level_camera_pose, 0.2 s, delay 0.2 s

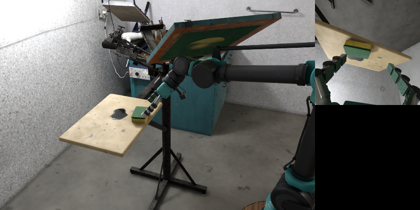R -61 592 1000, -62 78 10, -17 -1 -99, 116. Camera 667, -1 50 87, 100 2 0
R485648500438578510483499401116

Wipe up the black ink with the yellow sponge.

R484648502437577510484500401116
